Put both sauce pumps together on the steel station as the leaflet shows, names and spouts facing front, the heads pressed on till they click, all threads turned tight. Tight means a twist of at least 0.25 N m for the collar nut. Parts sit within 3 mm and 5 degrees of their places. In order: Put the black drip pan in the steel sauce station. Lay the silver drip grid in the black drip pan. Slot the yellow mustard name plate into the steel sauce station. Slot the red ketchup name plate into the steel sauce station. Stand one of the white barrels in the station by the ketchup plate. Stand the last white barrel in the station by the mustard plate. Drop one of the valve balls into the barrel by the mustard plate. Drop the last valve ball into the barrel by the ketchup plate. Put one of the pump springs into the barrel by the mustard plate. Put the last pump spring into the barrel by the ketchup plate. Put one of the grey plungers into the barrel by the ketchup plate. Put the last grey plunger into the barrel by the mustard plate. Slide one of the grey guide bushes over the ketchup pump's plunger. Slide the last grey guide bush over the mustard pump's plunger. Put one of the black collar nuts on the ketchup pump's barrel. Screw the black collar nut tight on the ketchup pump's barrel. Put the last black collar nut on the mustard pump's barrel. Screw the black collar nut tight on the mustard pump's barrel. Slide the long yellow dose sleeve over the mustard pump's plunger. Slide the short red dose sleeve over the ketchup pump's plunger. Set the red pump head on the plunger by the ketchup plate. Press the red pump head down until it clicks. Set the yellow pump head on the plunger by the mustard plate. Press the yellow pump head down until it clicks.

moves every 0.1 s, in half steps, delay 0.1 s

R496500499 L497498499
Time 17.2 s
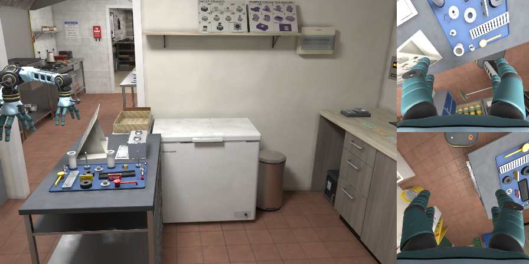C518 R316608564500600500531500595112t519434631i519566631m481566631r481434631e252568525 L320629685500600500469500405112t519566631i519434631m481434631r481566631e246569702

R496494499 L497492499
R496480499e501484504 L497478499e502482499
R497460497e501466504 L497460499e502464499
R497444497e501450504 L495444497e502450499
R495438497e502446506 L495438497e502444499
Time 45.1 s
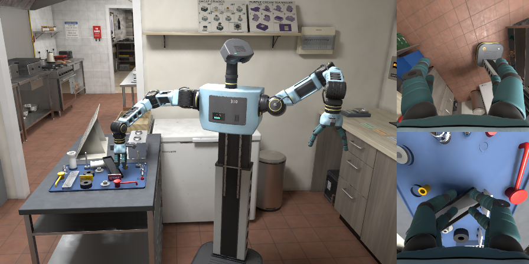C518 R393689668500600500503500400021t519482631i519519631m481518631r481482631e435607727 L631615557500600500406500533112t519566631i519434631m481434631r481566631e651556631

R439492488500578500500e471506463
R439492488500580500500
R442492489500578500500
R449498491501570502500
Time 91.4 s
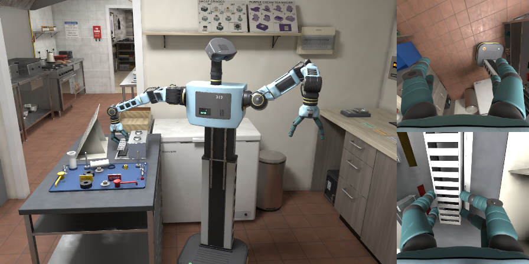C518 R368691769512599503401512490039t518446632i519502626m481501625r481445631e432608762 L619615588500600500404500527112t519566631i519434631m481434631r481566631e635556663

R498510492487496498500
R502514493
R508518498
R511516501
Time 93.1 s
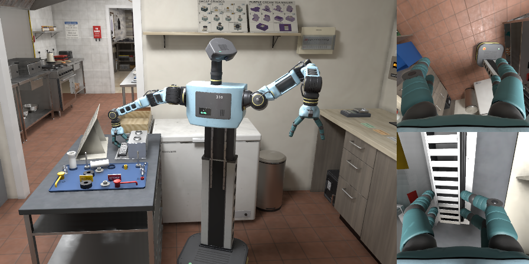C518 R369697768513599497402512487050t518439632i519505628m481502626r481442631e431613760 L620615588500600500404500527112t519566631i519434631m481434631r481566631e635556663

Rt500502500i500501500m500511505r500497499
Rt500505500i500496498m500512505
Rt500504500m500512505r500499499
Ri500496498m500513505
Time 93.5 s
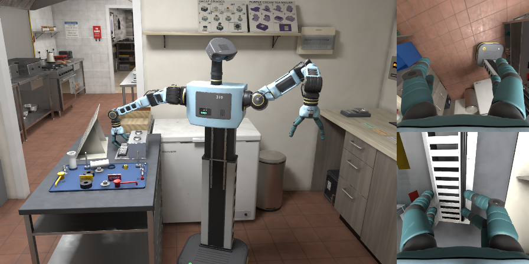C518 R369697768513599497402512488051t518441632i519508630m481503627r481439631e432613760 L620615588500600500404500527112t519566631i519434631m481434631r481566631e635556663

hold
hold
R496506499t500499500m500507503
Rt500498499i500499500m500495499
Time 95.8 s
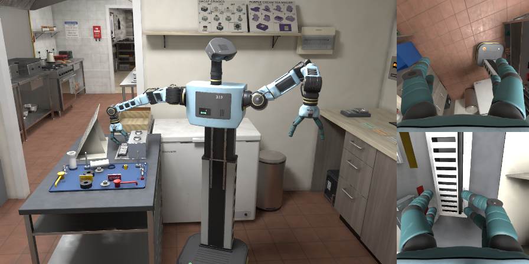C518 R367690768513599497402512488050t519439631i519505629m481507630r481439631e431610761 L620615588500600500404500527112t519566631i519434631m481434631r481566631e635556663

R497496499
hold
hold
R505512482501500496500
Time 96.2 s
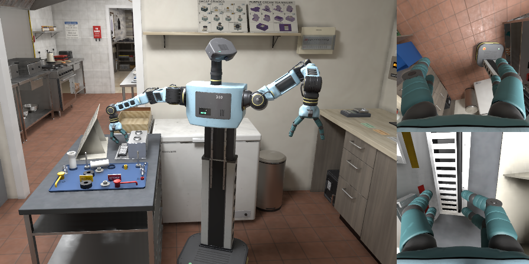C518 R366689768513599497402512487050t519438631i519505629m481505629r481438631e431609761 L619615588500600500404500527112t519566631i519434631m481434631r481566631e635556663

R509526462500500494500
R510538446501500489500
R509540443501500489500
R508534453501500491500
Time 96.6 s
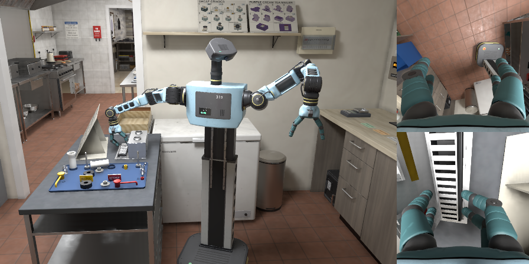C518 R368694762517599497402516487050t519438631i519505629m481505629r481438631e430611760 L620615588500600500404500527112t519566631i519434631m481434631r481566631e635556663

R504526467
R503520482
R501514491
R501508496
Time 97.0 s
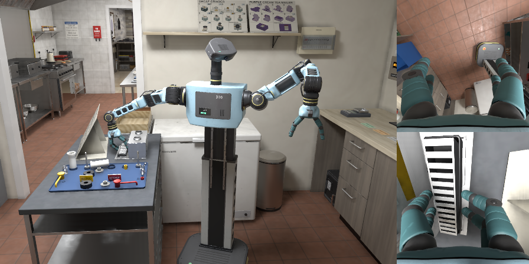C518 R368698757519598498403519488050t519438631i519505629m481505629r481438631e427613757 L619615588500600500404500527112t519566631i519434631m481434631r481566631e635556663

R499504498r500502501
R497502499r500504502
R497502499t500501500r500505503
Rr500506503
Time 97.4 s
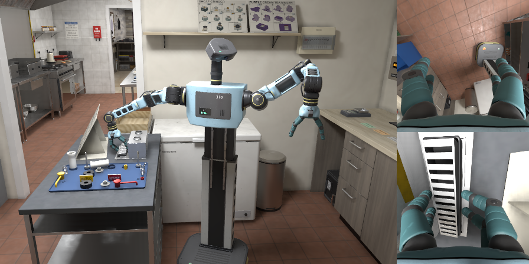C518 R368699757520598498403519488051t519438631i519505629m481505629r481438631e427614757 L620615588500600500404500527112t519566631i519434631m481434631r481566631e635556663

Rr500505502
hold
Rr500503500
Rt500499500r500499498
Rr500495496
Rr500495496
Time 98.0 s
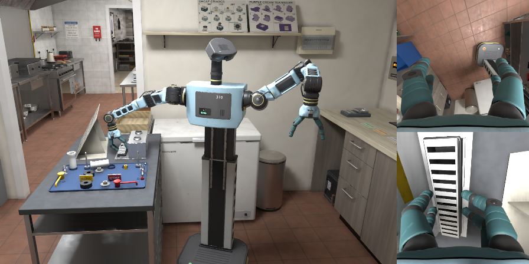C518 R368699757519598498403519488050t519439631i519505629m481505629r481440632e427614757 L620615588500600500404500527112t519566631i519434631m481434631r481566631e635556663

Rr500497498
Rr500501501
hold
R502494499
R504486501
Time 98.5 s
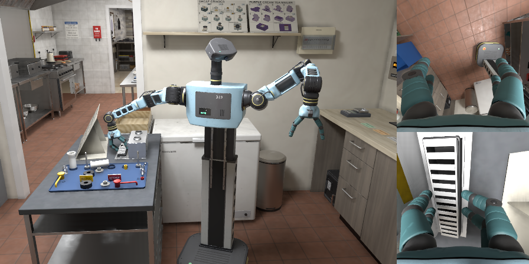C518 R368699757519598498403519487051t519438631i519505629m481505629r481437630e427614757 L619615588500600500404500527112t519566631i519434631m481434631r481566631e635556663

R506482500r500501501
R509486501
R509492501
R509496501
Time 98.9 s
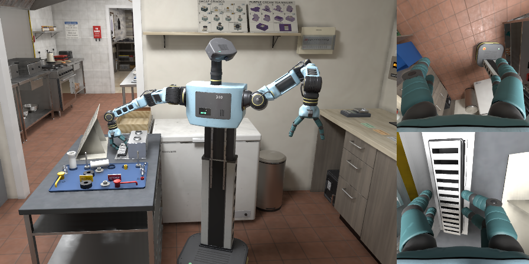C518 R369697757519598498403519488051t519438631i519505629m481505629r481438631e428612758 L619615588500600500404500527112t519566631i519434631m481434631r481566631e635556663

R507498502
R506500500
R504500501
hold
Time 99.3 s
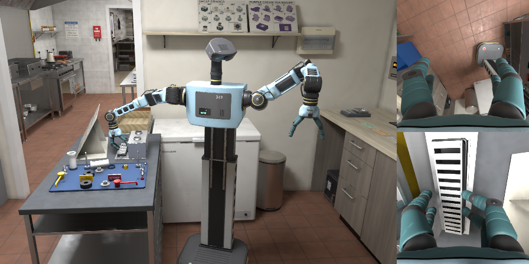C518 R370696757519598498403519488051t519438631i519505629m481505629r481438631e429612759 L619615588500600500404500527112t519566631i519434631m481434631r481566631e635556663

hold
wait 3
R497486499
R494472500
R489460499
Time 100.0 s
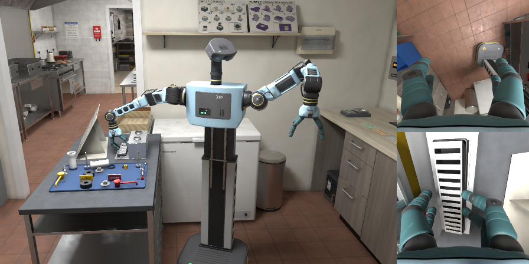C518 R370696757519598498403519488051t519438631i519505629m481505629r481438631e429612759 L619615588500600500404500527112t519566631i519434631m481434631r481566631e635556663

R489460497
R491470499
hold
hold
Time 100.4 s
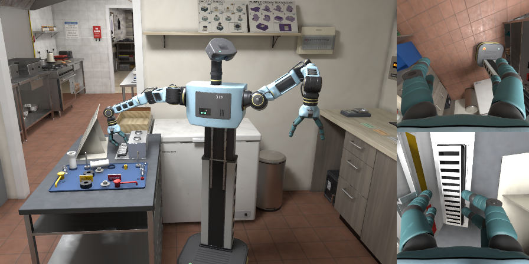C518 R368690757519598498403519487051t519438631i519505629m481505629r481438631e429609759 L619615588500600500404500527112t519566631i519434631m481434631r481566631e635556663

hold
hold
R502464499t500512500i500514502m500514502r500512500
R501428497e511474513
R499392492500496500500t500511500r500512500e518460517
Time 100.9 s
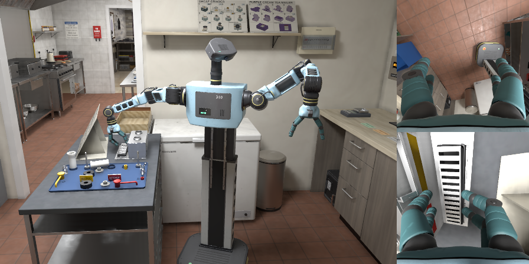C518 R368689757519598498403519487050t519440631i519507630m481507629r481440631e429608760 L619615588500600500404500527112t519566631i519434631m481434631r481566631e635556663

R498376482500492500500t500511500r500511500
R495372459500484500500t500511500r500511500
R491374438501476502500t500511500r500511500
R490380421499468503500t500511500r500511500
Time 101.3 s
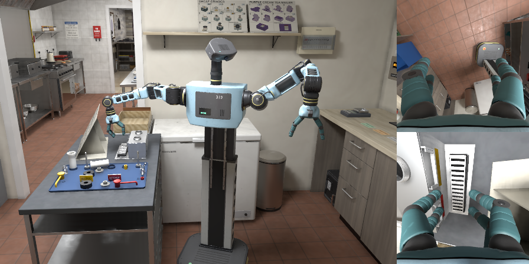C518 R368670754519598499403518484046t519456631i519519631m481519631r481455631e432601762 L620615588500600500404500527112t519566631i519434631m481434631r481566631e635556663

R488386411499464503500t500511500r500511500
R487392408499462503500t500512500r500512500
R485406402499460504500t500512500r500512500
R485450395499456504500t500511500r500512500
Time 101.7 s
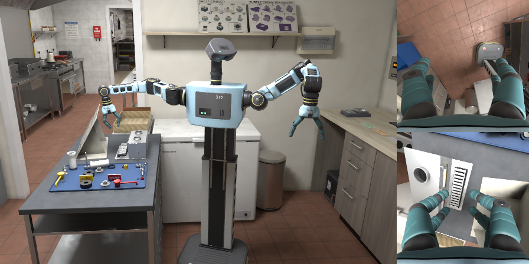C518 R365651741517599502407516466033t519470632i519519631m481519631r481467631e430594761 L619615588500600500404500527112t519566631i519434631m481434631r481566631e635556663

R484498385497454505500t500506500r500506500
R483534382497452505500t500504500r500506500
R482550380497450505500t500503499i500496499m500497499r500504499
R482554380496450506500t500501500i500500499m500501500r500504500e450522455
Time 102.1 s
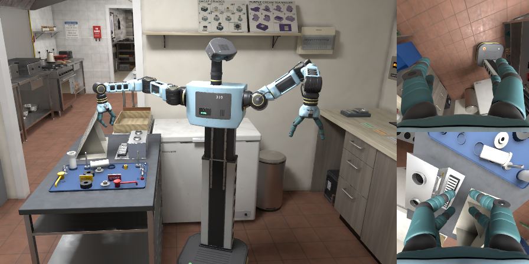C518 R363647724513599505418514444023t519480632i519519631m481519631r481477631e423592756 L620615588500600500404500527112t519566631i519434631m481434631r481566631e635556663

R482556380496450506500i500501500m500501500
R483556382494450506500r500501500
R483556382494450506500
R483556382494452506500
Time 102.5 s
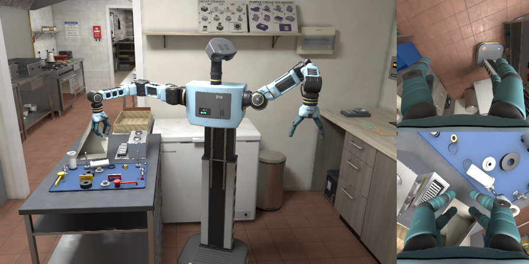C518 R359656704509599507436511424022t519481631i519519631m481519631r481481631e414595748 L619615588500600500404500527112t519566631i519434631m481434631r481566631e635556663

R483556382494452506500
R483558382493452504500
R483558382493450504500
R483556382493450504500
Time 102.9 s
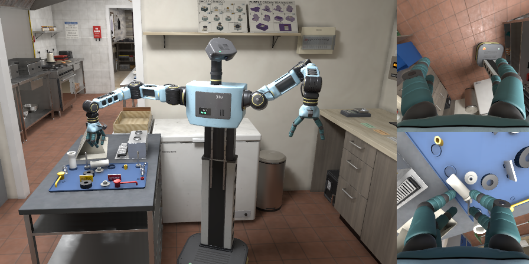C518 R356666685505600506459507409022t519481631i519519631m481519631r481481631e406596735 L619615588500600500404500527112t519566631i519434631m481434631r481566631e635556663

R483556382493450504500
R484556383493450504500
R482554386493452504500
R484548398493456504500
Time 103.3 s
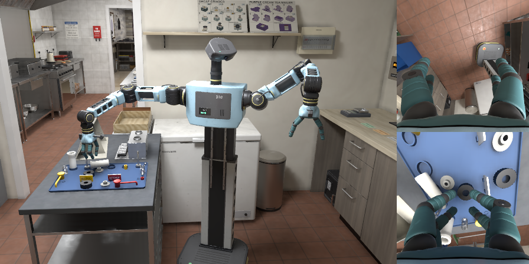C518 R353675665503600504486504401022t519481631i519519631m481519631r481481631e400598719 L619615588500600500404500527112t519566631i519434631m481434631r481566631e635556663

R487540414493464504500
R492526444495476504500
hold
hold
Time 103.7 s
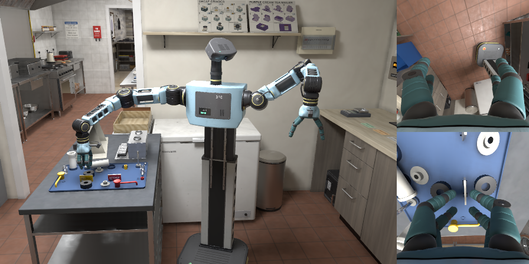C518 R351682650501600501508501400022t519481631i519519631m481519631r481481631e398601704 L619615588500600500404500527112t519566631i519434631m481434631r481566631e635556663

hold
hold
hold
hold
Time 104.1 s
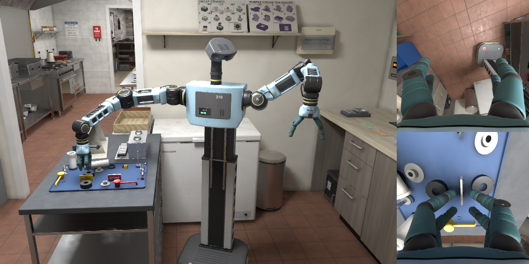C518 R351683649500600500510500400022t519481631i519519631m481519631r481481631e398602703 L619615588500600500404500527112t519566631i519434631m481434631r481566631e635555663

hold
hold
R501498504
hold
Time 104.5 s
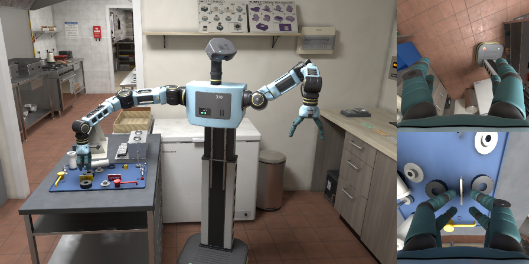C518 R350683649500600500510500400022t519481631i519519631m481519631r481481631e398602703 L619615588500600500404500527112t519566631i519434631m481434631r481566631e635556663

R501498504
hold
hold
R500520506
R501542510
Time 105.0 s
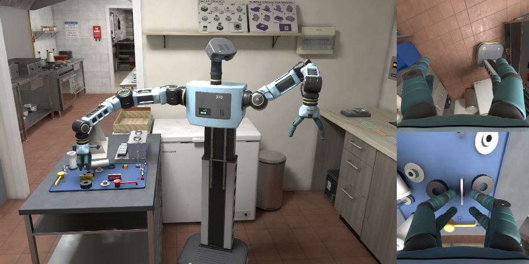C518 R350683649500600500510500400022t519481631i519519631m481519631r481481631e398602703 L619615588500600500404500527112t519566631i519434631m481434631r481566631e635555663

R501558510
R501558508
R499548504
R501536502
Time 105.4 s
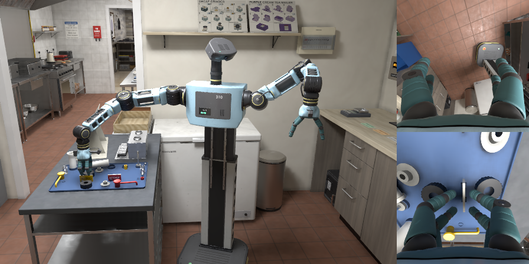C518 R350692650501600500510500400022t519481631i519519631m481519631r481481631e398604701 L619615588500600500404500527112t519566631i519434631m481434631r481566631e635556663

R503520501
hold
hold
hold
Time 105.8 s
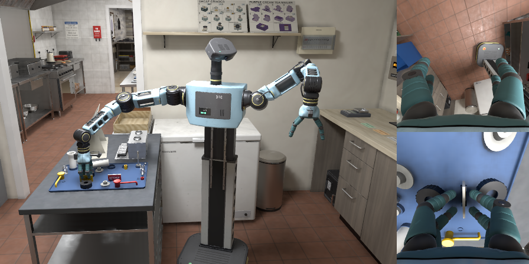C518 R350695650500600500510500400022t519481631i519519631m481519631r481481631e399606699 L619615588500600500404500527112t519566631i519434631m481434631r481566631e635556663

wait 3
Rt500506500i500495500m500495500r500505500
hold
Rt500506500i500495500r500505500
Rt500506500i500495500m500495500r500505500
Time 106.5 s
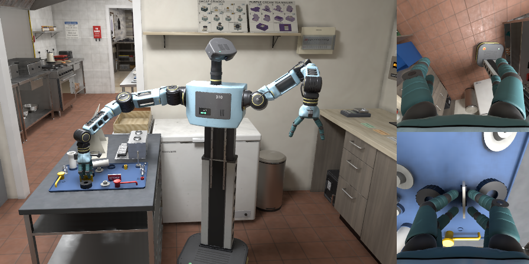C518 R350695650500600500510500400014t519485632i519516631m481516631r481484631e399606699 L619615588500600500404500527112t519566631i519434631m481434631r481566631e635556663

Rt500506500i500495500m500495500r500505500
Rt500506499i500495500r500505500
Rt500506499i500495500m500495500r500505500
Rt500501500i500497500m500495500r500505500
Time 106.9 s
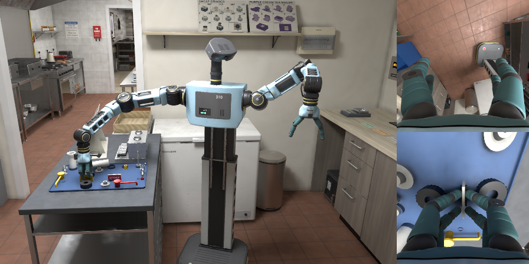C518 R350695650500600500510500400003t519492631i519511631m481511631r481490631e399606699 L619615588500600500404500527112t519566631i519434631m481434631r481566631e635556663

Ri500500499m500499500r500505500
Rt500507497i500490496m500491496r500509496
Rt500518490i500473485m500475485r500525485
Rt500527482i500461471m500462471r500536471
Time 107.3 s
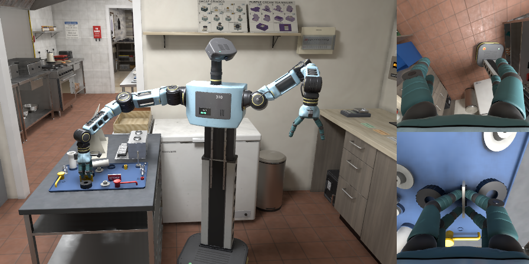C518 R350695650500600500510500400001t519493631i519510631m481510631r481493631e399606699 L619615588500600500404500527112t519566631i519434631m481434631r481566631e635556663

Rt500528480i500459467m500460467r500538467
Rr500537468
hold
Rr500537469
Rt500527482
hold
R501494504
R502466514498506501500
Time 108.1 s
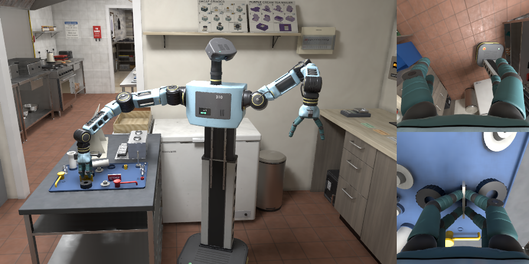C518 R350695650500600500510500400000t519495630i519509631m481508630r481494630e399606699 L619615588500600500404500527112t519566631i519434631m481434631r481566631e635555663

R506436532498516501500
R511426568500536500500
R516432604500556500500
R521448630499570498500e521470630
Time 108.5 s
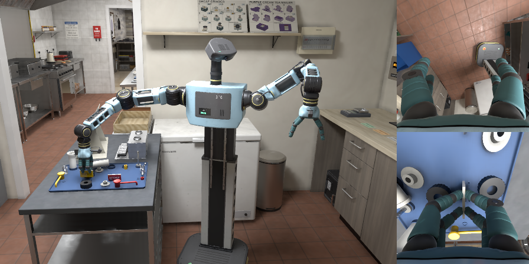C518 R351688654500600500502500400000t519495630i519509631m481508630r481494630e398602707 L619615588500600500404500527112t519566631i519434631m481434631r481566631e635555663

R522458642499578498500e532478633 Le501506497
R524464646499582498500
R524468646499582498500
R525474643501580497500
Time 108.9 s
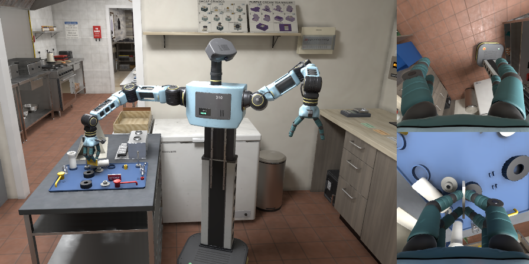C518 R354680675499600499462499407000t519495630i519509631m481508630r481494630e402597728 L619615588500600500404500527112t519566631i519434631m481434631r481566631e635556663

R523476631501572497500
R517484593501552497500e540490561
R510490551
hold
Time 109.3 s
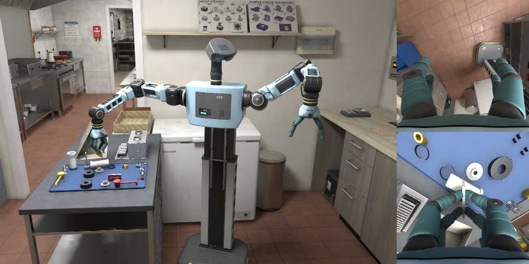C518 R357677696499600500429499430000t519495630i519509631m481508630r481494630e411594744 L619615588500600500404500527112t519566631i519434631m481434631r481566631e635556663

hold
R501500502
hold
B497503500
